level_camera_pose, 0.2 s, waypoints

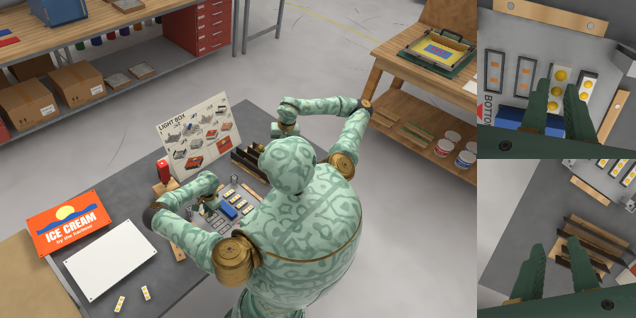R 231 991 993, 0 100 0, -100 0 0, 25. L -64 1239 831, 0 100 -1, -70 1 71, 17. Base. Camera 1305, 4 73 68, 100 -5 0
R558748498500600500400500500025 L484810458500600499430501571017 B500500500

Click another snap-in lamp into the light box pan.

R558748498500600499400500501025 L488814462501600500430500571000
